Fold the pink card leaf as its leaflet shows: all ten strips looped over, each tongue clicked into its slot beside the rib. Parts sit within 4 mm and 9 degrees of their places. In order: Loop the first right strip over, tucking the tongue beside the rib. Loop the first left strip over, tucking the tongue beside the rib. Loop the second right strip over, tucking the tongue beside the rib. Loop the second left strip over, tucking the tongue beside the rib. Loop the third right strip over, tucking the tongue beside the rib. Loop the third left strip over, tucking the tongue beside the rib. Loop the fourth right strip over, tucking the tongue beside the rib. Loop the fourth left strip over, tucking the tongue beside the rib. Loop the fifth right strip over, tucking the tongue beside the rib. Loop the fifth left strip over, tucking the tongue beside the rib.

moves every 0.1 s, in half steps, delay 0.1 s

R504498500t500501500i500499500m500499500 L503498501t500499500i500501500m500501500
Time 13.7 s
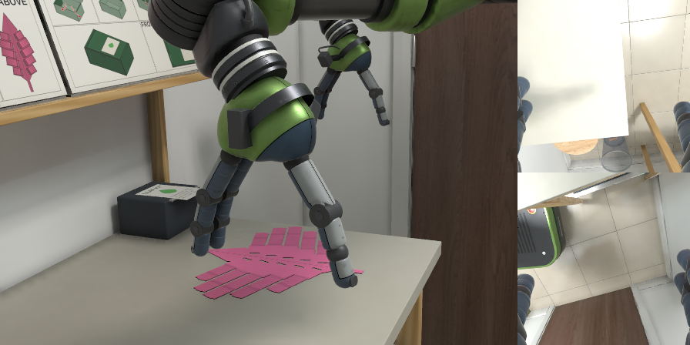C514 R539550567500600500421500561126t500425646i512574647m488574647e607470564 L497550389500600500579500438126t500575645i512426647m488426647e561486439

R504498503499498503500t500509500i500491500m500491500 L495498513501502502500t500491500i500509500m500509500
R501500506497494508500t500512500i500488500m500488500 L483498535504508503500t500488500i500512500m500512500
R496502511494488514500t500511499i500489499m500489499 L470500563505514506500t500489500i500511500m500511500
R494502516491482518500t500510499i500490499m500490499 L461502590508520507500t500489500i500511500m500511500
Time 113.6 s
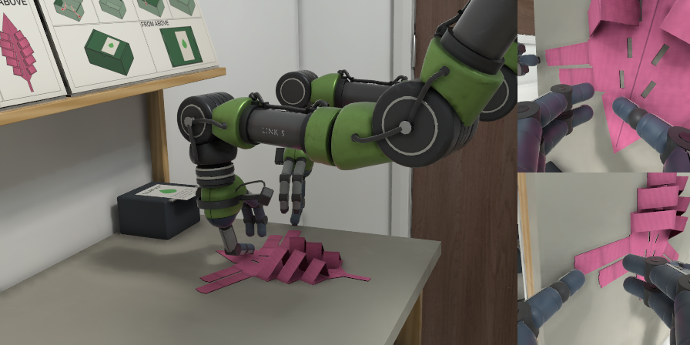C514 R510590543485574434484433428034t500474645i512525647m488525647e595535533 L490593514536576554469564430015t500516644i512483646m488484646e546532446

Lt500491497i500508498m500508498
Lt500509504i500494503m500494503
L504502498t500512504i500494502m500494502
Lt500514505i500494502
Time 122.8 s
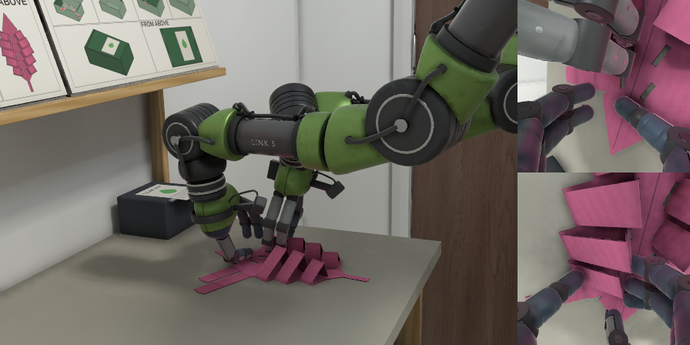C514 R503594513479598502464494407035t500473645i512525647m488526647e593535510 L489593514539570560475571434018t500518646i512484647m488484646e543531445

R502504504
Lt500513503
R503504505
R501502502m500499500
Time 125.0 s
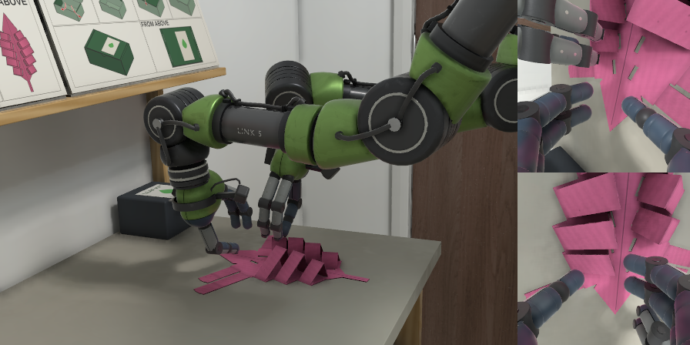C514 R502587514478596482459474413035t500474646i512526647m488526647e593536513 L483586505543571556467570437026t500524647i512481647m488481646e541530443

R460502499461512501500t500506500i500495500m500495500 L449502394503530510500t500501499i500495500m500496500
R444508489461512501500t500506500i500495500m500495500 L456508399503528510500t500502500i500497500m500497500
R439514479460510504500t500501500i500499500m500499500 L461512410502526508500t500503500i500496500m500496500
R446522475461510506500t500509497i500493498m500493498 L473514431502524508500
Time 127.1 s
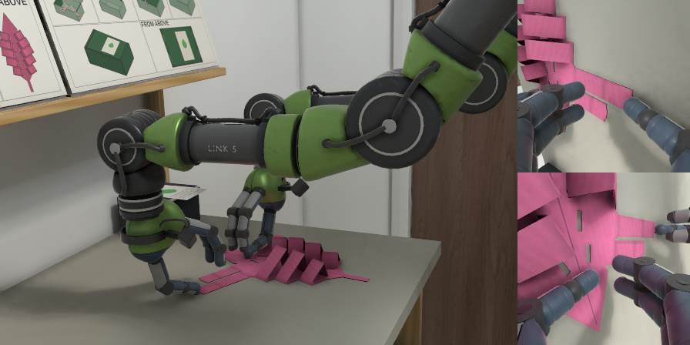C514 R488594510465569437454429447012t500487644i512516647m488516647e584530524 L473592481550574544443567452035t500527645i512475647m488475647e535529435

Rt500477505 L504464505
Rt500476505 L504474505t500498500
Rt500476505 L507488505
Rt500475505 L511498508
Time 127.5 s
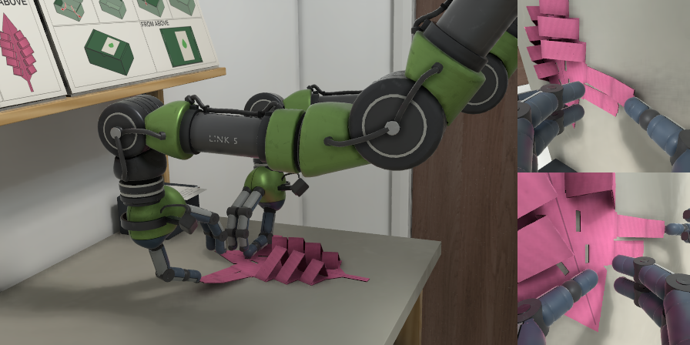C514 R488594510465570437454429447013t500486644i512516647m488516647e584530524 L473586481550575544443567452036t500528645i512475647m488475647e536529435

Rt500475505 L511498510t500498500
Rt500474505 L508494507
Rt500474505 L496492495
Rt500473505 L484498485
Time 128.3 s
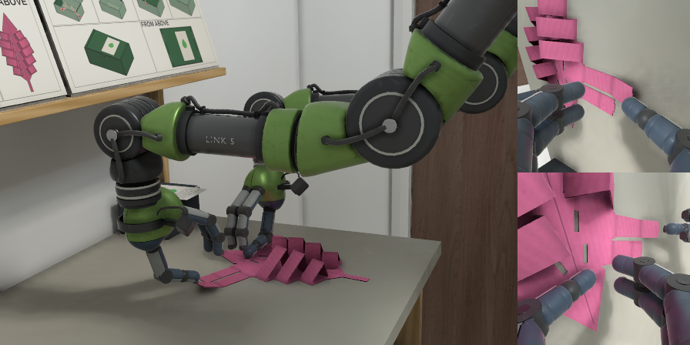C514 R488593510465569437454429447015t500484645i512516647m488516647e583530524 L472589480551574544444567452034t500526646i512475647m488475647e534528435

hold
Rt500472504
Rt500471504
hold
L507504505
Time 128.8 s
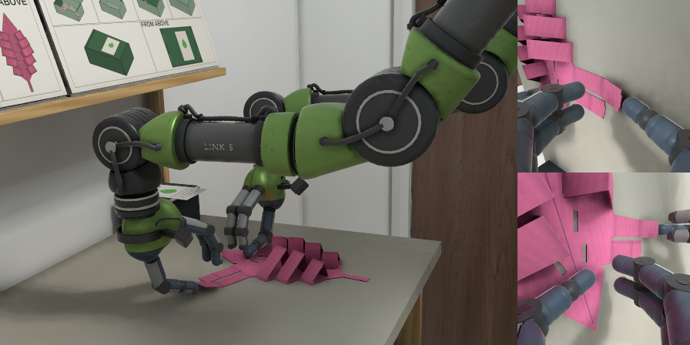C514 R487593510465569437454429447016t500484645i512516647m488516647e583530524 L471591480551574544443567452035t500526646i512475647m488475647e534528435

Rt500471504 L511506510
L511500510
Rt500470504 L509488509
L506476508
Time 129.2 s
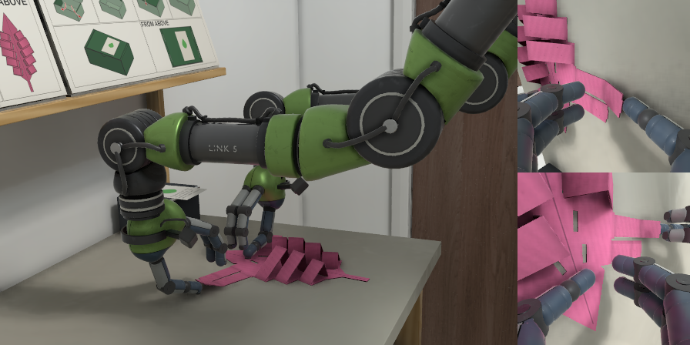C514 R487593510465569437454429447016t500483645i512516647m488516647e583530524 L473591481551574544443567452035t500526646i512475647m488475647e536529435

L508468507
L511462510501498502500
L518458514504494503500
Rt500469504 L524454517508492503500
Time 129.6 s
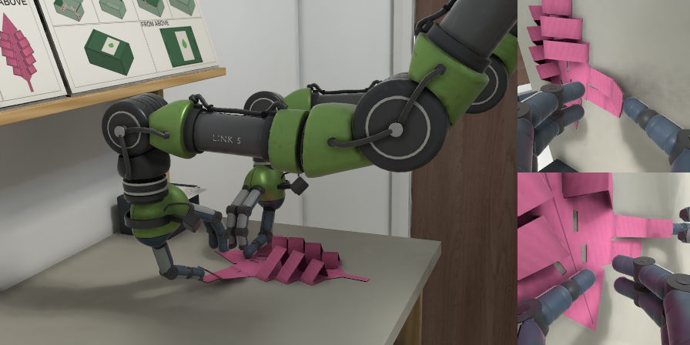C514 R487593510465569437454429447016t500483645i512516647m488516647e583530524 L474586482550575544443567452035t500526646i512475647m488475647e537530435

L527450523511490504500
R509520500t500469503 L531450527512492501500
L535450532510494497500
R507520501t500469503 L540456536509498491500
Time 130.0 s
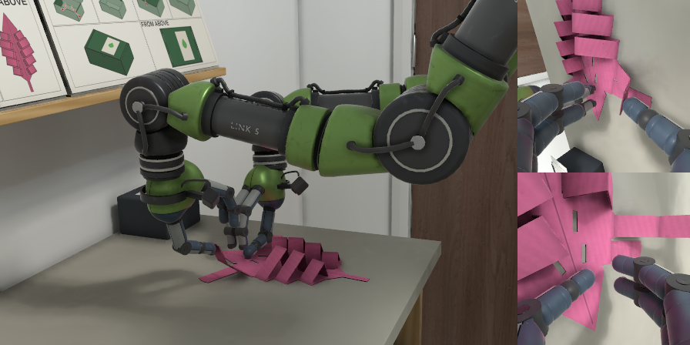C514 R487593510465569437454429447017t500482645i512516647m488516647e583529524 L480576487546572552445569453035t500526646i512475647m488475647e544534434

R507518501 L542464537508502489500
L543474539508504485500
R507518501 L539484535508504485500
R507516501 L525504524506504486500
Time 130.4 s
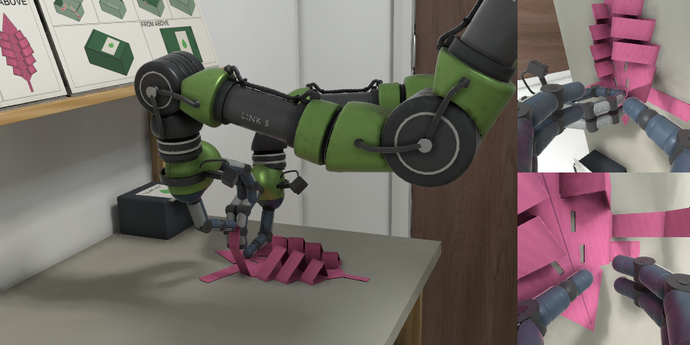C514 R487593510465569437454429447018t500481645i512516647m488516647e583529524 L487571493551566555450575457035t500526646i512475647m488475647e545534435

L513522514507504488500
R505514502 L505536511504506489500
Rt500473504 L507540514503504492500
R505514502 L510540520502504495500
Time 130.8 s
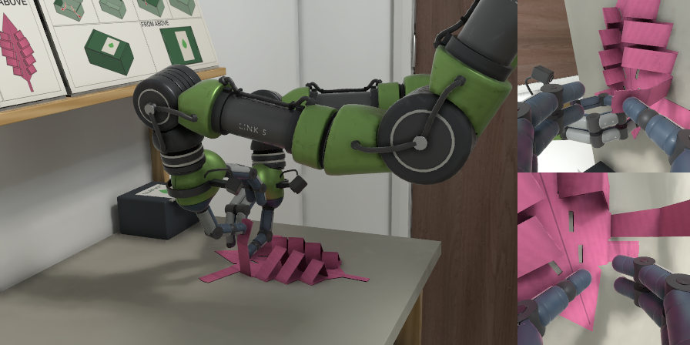C514 R487592510465569437454429447020t500480646i512516647m488516647e583529524 L489575495557561555454579460035t500526646i512475647m488475647e544533436

R506514504 L510536522
Rt500475503 L511526519494498510500
Rt500476503 L511514514484496521500
Rt500477503 L512504512477496531500
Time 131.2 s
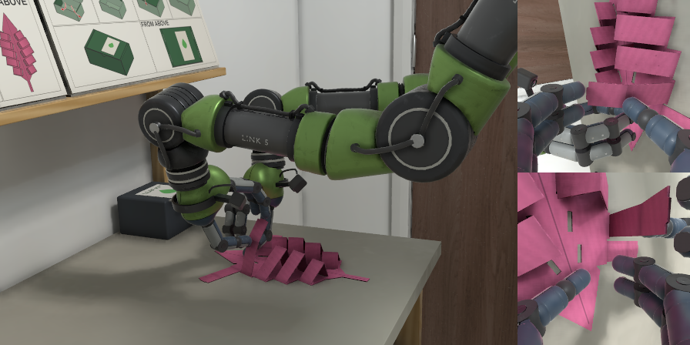C514 R487592510466569437454429447020t500479646i512516647m488516647e583529524 L491580498557562554453578459034t500526645i512475647m488475647e544533437

Rt500478503 L511500510474496535500
Rt500479503 L511500508474496535500
L511502508476496534500
Rt500480503 L510502506476498534500
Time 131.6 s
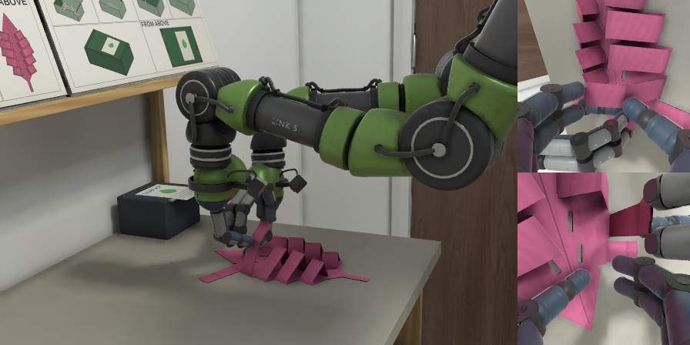C514 R487592510465569437454429447020t500479646i512516647m488516647e583529524 L493581500538582543438558447035t500526645i512474647m488475647e553537438

R505514502t500480503 L510504506476498534500
Rt500481503 L508506507476498534500
L508508507476498534500
Rt500482503 L508508507477498535500
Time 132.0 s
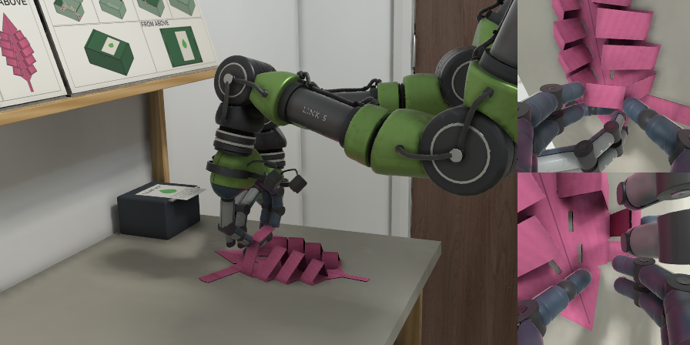C514 R487592510466569437454429447020t500480646i512516647m488516647e583529524 L493582500520593531429536439035t500526645i512474647m488475647e560539439

L509512505479496535500
Rt500483503 L505520502487492528500i500501500
L503530496496486520500
Rt500484503 L497536490506482508500
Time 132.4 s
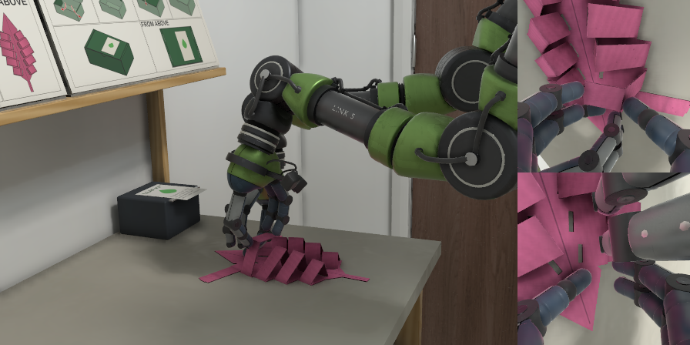C514 R487592510466569437454429447019t500480646i512516647m488516647e583529524 L494586500502597523427517433035t500526645i512474647m488475647e565541438

Rt500484503 L496536487513480500500
Rt500485503 L497532488509484500500
L498526492502488504500
Rt500485503 L499514498498492505500
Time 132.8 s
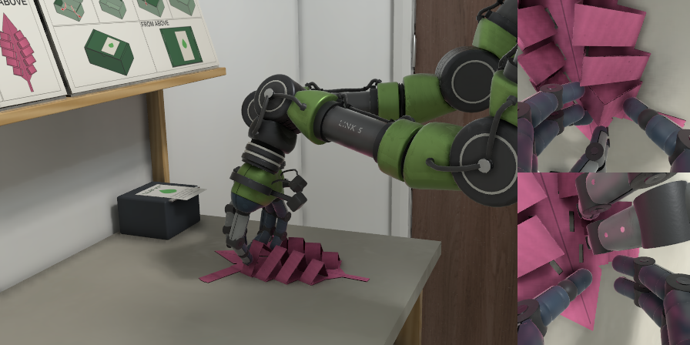C514 R487592510466569437454429447019t500481646i512516647m488516647e583529524 L493591499498596528434520428035t500526645i512474647m488475647e567541435

hold
Rt500486503
hold
hold
hold
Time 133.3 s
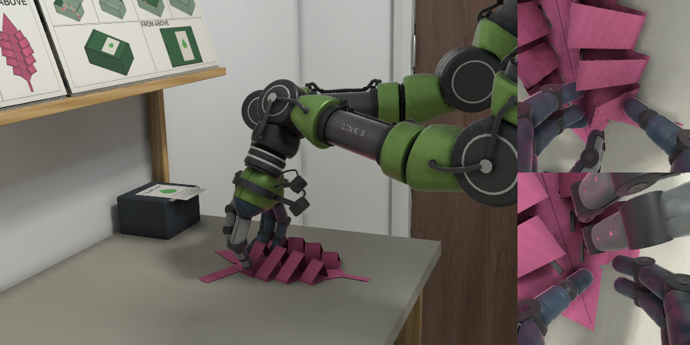C514 R487593510466569437454429447018t500481646i512516647m488516647e583529524 L493592499496596527435518426035t500526645i512474647m488475647e567541435

Rt500486503
Rt500487502 L502502499
hold
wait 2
L504508503488500508500
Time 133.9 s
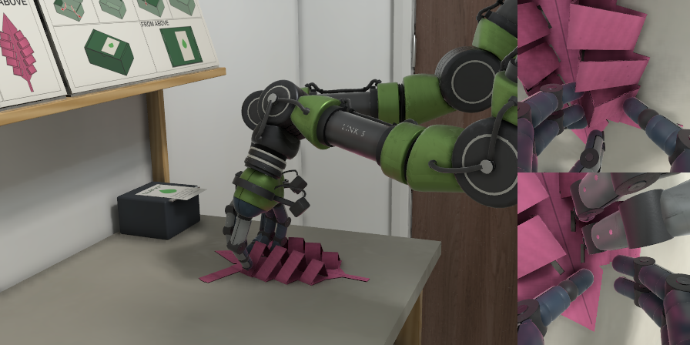C514 R487593510466570437453429447017t500482645i512516647m488516647e583529524 L493592499496596527435518426035t500526645i512475647m488475647e567542435

Rt500487503 L507512505481500516500
L507510505481500516500
L504506503
hold
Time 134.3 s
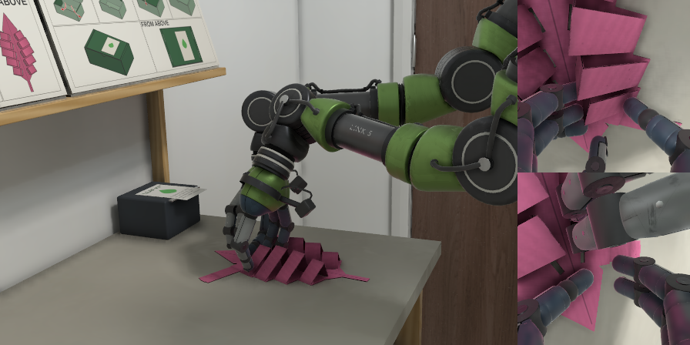C514 R487593510466569437453429447017t500482645i512516647m488516647e583529524 L494594499488598518434506425035t500527645i512475647m488474647e568541437

L499504498
Rt500488503 L498504496
L496504495
L498502496
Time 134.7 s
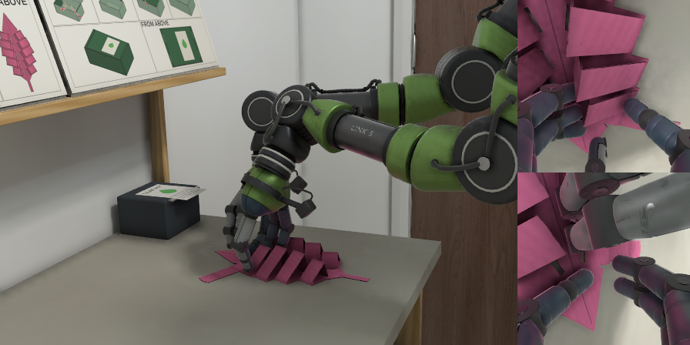C514 R487593510466570437453429447017t500482645i512516647m488516647e583529524 L493594499488598518434505425036t500526645i512474647m488474647e568541437

L500502500502500499500
L503500501503500496500m500502500
L503500501505500496500
L503500501505500496500m500502500
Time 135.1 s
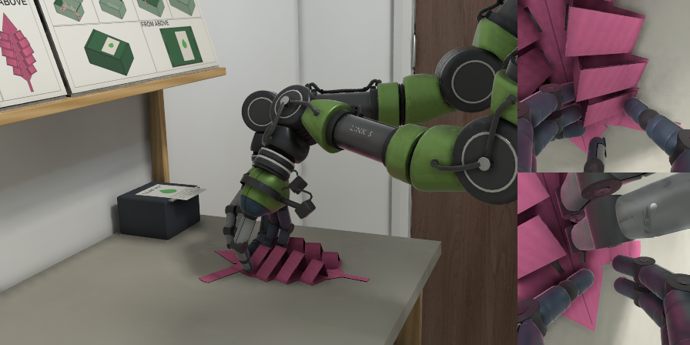C514 R487593510466570437453429447017t500482645i512516647m488516647e583529524 L494594499489598519434507425036t500527646i512474647m488474647e568541437

Lm500502500
L502502499t500498500m500502500
hold
Rt500488503
L502502499502500499500t500499500i500498500m500500499
R504506500 L502494499504500494500
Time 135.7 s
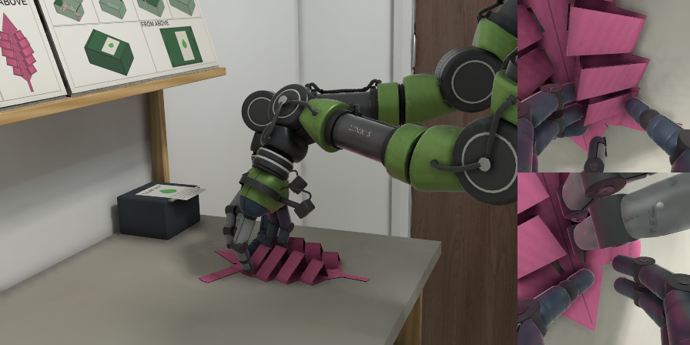C514 R487593510466570437453429447017t500482645i512516647m488516647e583529524 L494594499490597520434508425036t500528646i512475647m488474647e568541436

R503502501 L501486502506500490500
R498484501 L499478503506498486500
R494466505t500489503 L498474501506494484500t500500499m500499501
R502462519503494501500 L496474502506492484500t500501500
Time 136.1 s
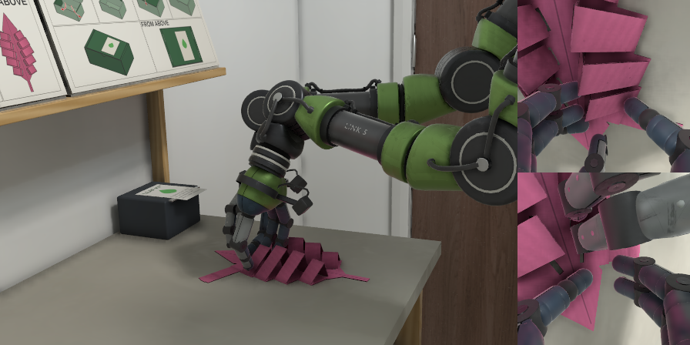C514 R487591510466570437453429447022t500477647i512516647m488516647e582529524 L494592499496597523435515425037t500527646i512473647m488474646e566541437

R517468534504488503500t500501500i500501500m500501500 L497476499505492482500t500499500i500501500
R531480550506482504500t500508498 L495476503507490479500t500499500i500502500m500501500
R538488561506478504500t500509497i500502500 L489480510509488473500t500496500i500505500m500505500
R540496569506476504500i500501500m500501500 L478488519512486470500t500497499i500503499m500504499
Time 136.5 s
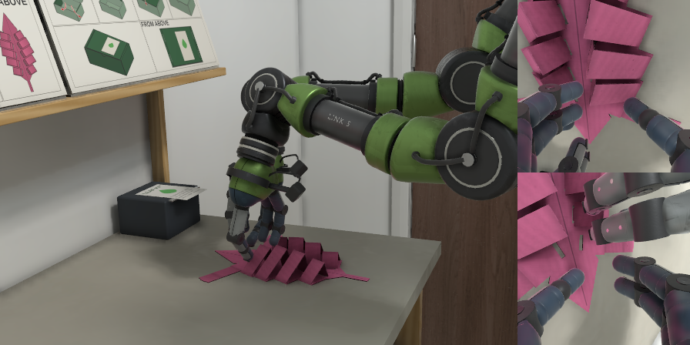C514 R489586516469571436458430442023t500477647i512517647m488517647e585530526 L493588500505596526442525422036t500527645i512474647m488474647e561539440

R540502574506474504500t500502499i500502500m500502500 L470496530513484467500t500488496i500509497m500510497
R535506572507474505500i500501500 L465502543516484468500t500496500i500505500m500506500
R531508569507474505500t500499500i500501500 L463506553517486467500t500498501
R530512561507476505500i500501500 L468512558518488469500t500500502i500502501m500502501
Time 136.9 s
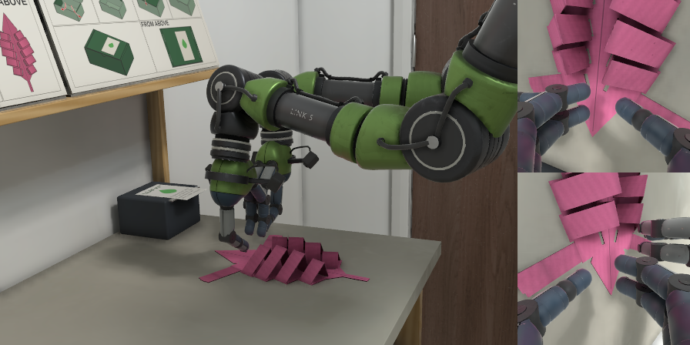C514 R496587529478573435470431434021t500480646i512519647m488519647e587531530 L488587506521591535456541420021t500519644i512481646m488482646e549533446

R527514551504480505500m500501500 L473516555521488470500t500497499i500503499m500503499
R521514539504482505500 L481524544522488472500t500486495i500511496m500511496
R517514525504486505500 L488530530524488471500t500497499i500502499m500503499
R509514514504490503500 L493536508526490472500t500491497i500508498m500508498
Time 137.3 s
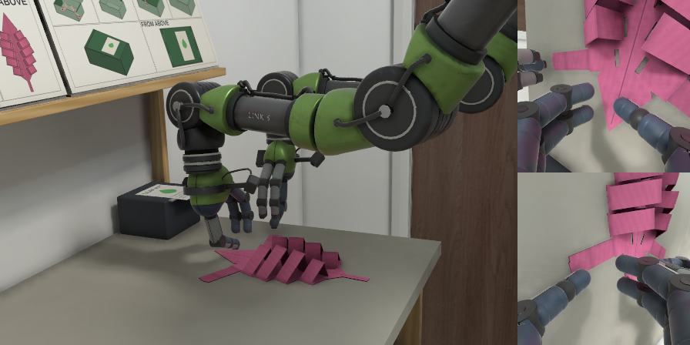C514 R500589537483574434479432429023t500479646i512519647m488519647e588531533 L484590515533582546469556423013t500515643i512485645m488486645e540527451

R505514506 L492538488526490476500t500506503i500496502m500495502
L494528483519494484500t500506503i500496502
hold
Lt500511504m500497501
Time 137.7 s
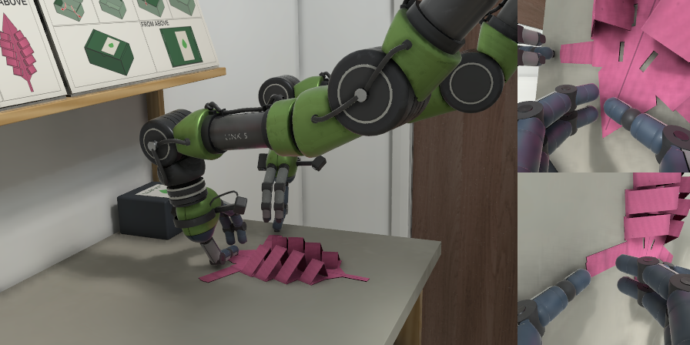C514 R501592539485574435483433428023t500479646i512519647m488520647e588531533 L483595516542569559483570431005t500508642i512486645m488487646e533522450

L503508496t500515506
R500500500 Lt500517506
R501502497 Lt500519506
R497508490 L505508497t500521506
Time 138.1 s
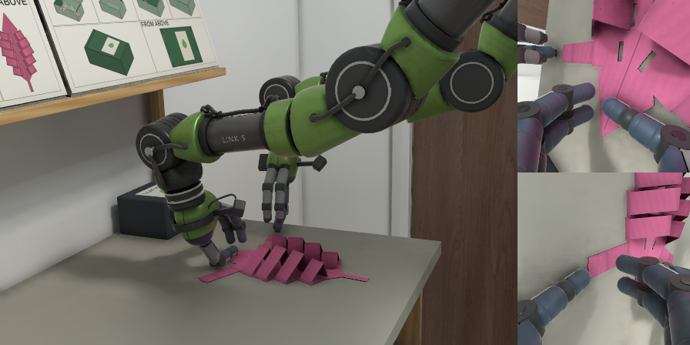C514 R501592539485574435483433428023t500479646i512519647m488520647e588531533 L482595515543567560484571432007t500507642i512484646m488484646e532522450

R497512484 Lt500523506
R496508482 L507510497t500525506
R497502484 L507512497t500526506
L509512496t500527507
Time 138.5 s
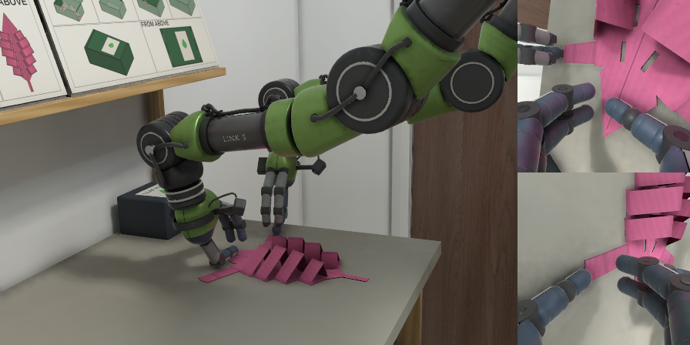C514 R501593537485574435483433427022t500480645i512519647m488520647e587531532 L482595516542567560483571432009t500510642i512484646m488484646e533522450

R499496494t500498500 L509514496t500528507
R500486496 Lt500529506
R500476496 Lt500530506
R500474496 Lt500531506
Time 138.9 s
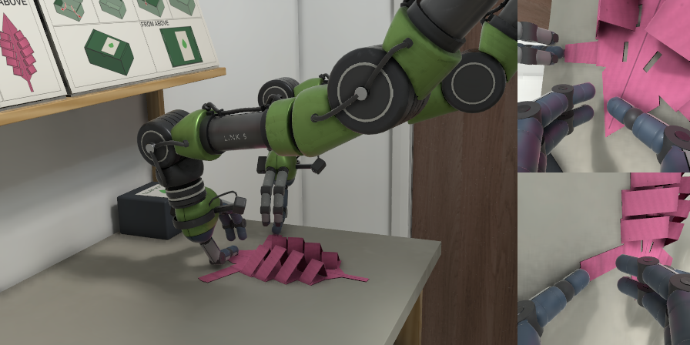C514 R501591536485575435483433427025t500478646i512519647m488520647e588531532 L482594516542568560483571432011t500512643i512484646m488484646e533522450

R499482494 Lt500532506
R498492492t500501500 L511518495t500533506
R497498490 Lt500534505
R497500490t500502500 Lt500535505
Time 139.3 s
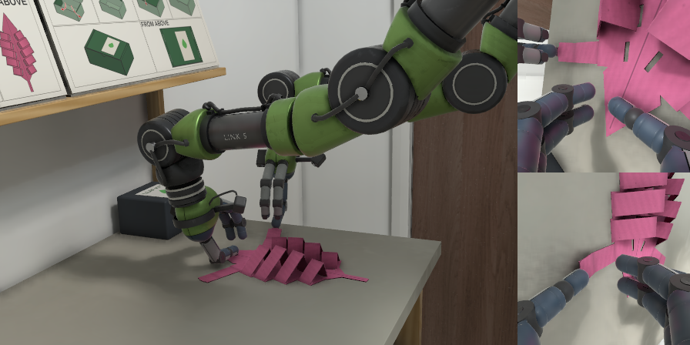C514 R501589535485575435483433427025t500478646i512519647m488520647e588531532 L483594516542568560483571432012t500513644i512484646m488484646e533522450

R499496494 Lt500535505
R502494504t500502500 Lt500535504
R502494514 L510522493t500536504
R502512519
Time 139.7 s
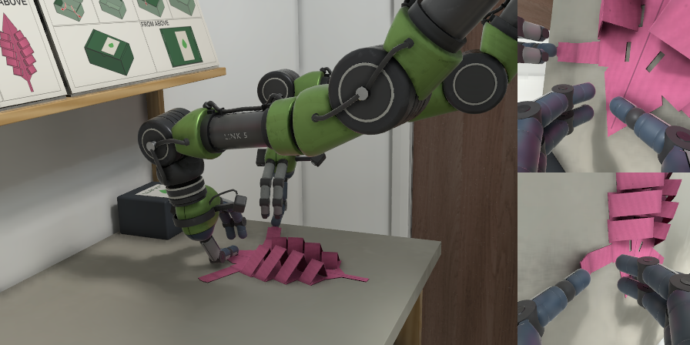C514 R501588536485574435483433427023t500480646i512519647m488520647e588531532 L483593516542568560483571432014t500515644i512484646m488484646e533522450

R503528516
R503530510t500499500
hold
hold
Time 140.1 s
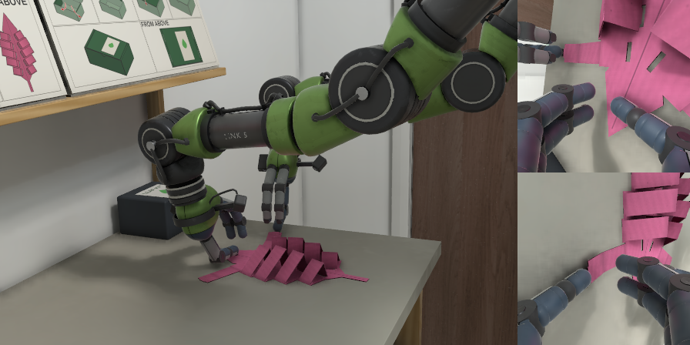C514 R501592538485574435483433428023t500479646i512519647m488520647e587531533 L483593516542568560483571432014t500515644i512484646m488484646e533522450

hold
R499500498
hold
R498500496
R496500497
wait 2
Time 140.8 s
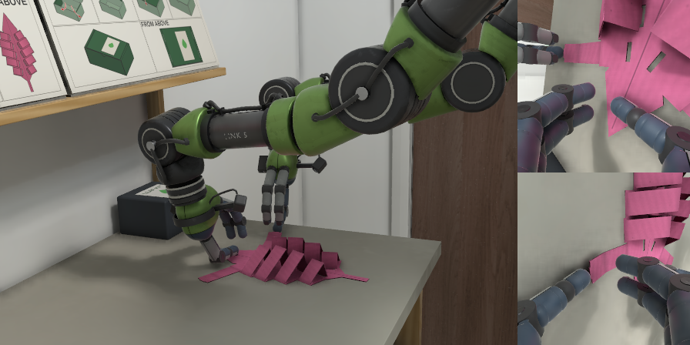C514 R501592538485574435483433428024t500479646i512519647m488520647e587531533 L483593516542568560483571432014t500515645i512484646m488484646e533522450

hold
R498502492
R498504486
R497500484
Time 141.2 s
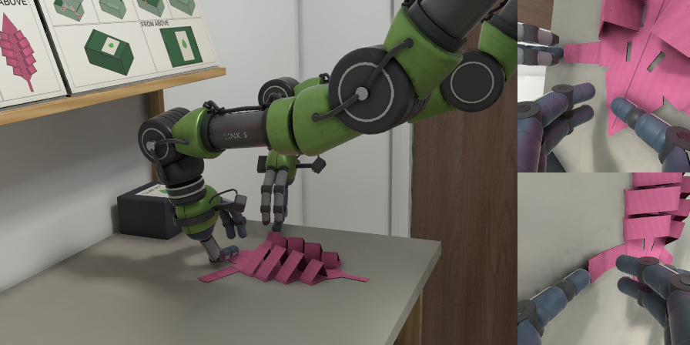C514 R501592537485574435483433428024t500479646i512519647m488520647e587531532 L483593516542568560483571432014t500515645i512484646m488484646e533522450

R497492488
R497484490t500501500
R497478488
R497474484499504503500t500502500
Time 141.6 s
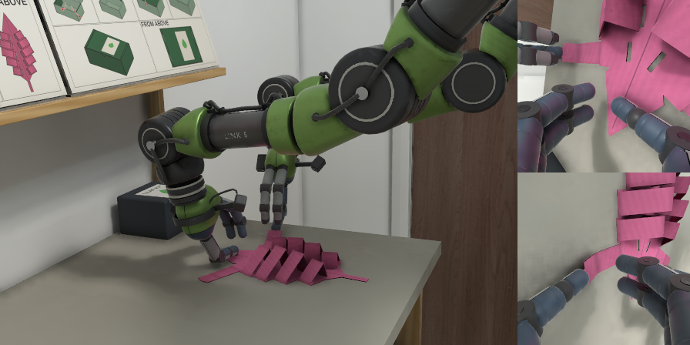C514 R500591536485575435483433427025t500478646i512519647m488520647e587531532 L483593517542568560483571432014t500515645i512484646m488484646e533522450

R498470481501506506500
R499468479500508509500
R497466475499510512500t500501500 L507524492
R495464471496508511500 L507522492
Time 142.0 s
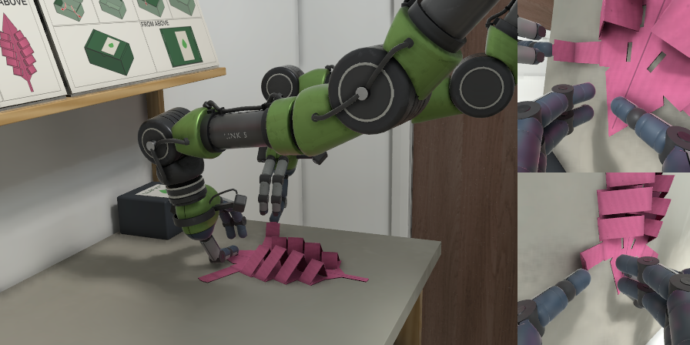C514 R500585532478574436483433428023t500479646i512519647m488520647e591533530 L483593517542568560483571432014t500515645i512484646m488484646e533522450

R493466468493506508500
R490468465488502503500t500499500 L505520493
R490474460486498502500 L505518493
R490482460485496501500 Lt500535504
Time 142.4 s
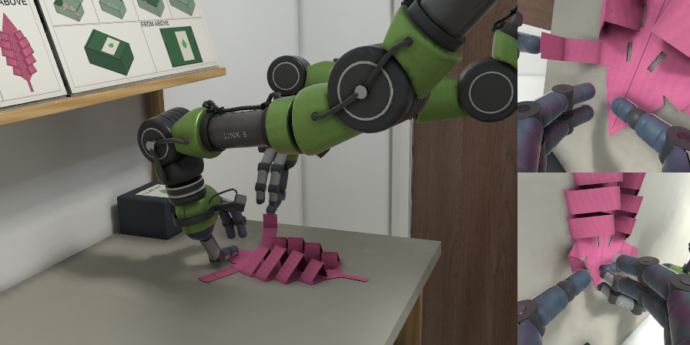C514 R498579526474569433484428432023t500479646i512519647m488520647e592534528 L483593517542567560483571432015t500516645i512484646m488484646e532522450

R491490462484496499500 L504516494
R492502475484496499500 L504516494
R495516489486496498500 L504514494
R493526495488496499500 L504514494
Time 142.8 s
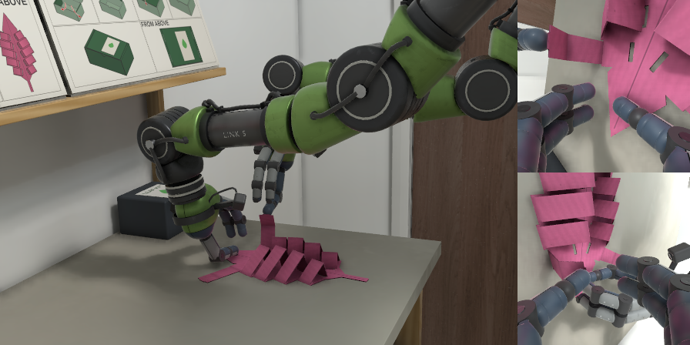C514 R497578521476563426485422439024t500479646i512519647m488520647e590533528 L483593517543567560483571432017t500518645i512484646m488484646e532522450

R492532493493496499500 L502512495
R489532487496496500500 L501512493
R489528486500498500500 L501512493t500531503
R490518485514500498500 Lt500530503
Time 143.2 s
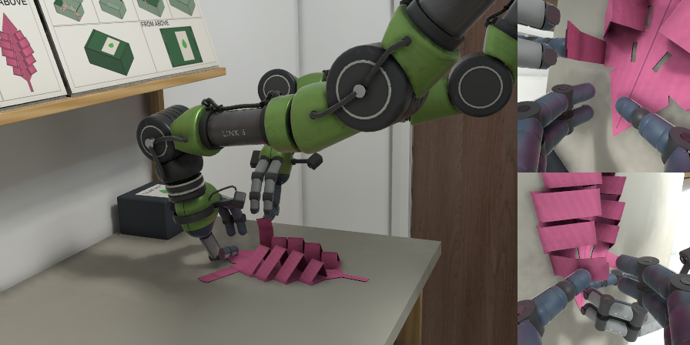C514 R496584520478560423486420442023t500479645i512519647m488520647e588532529 L483592517543567560484571432019t500520646i512484646m488484646e532522451

R493510486527504496500
R496502487538504495500 Lt500529503
R498500487539504494500 Lt500528503
R498498487541504493500
